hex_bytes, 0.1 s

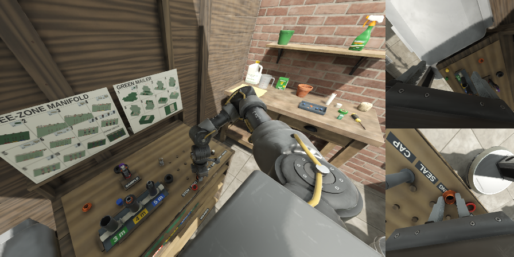R 37 657 381, 0 100 0, 30 0 -95, 27. L -522 347 -21, 0 100 0, -7 0 100, 110. Base. Camera 693, 0 64 77, 100 0 0

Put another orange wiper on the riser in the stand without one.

800800800800800800D14800800800800800800000800800800
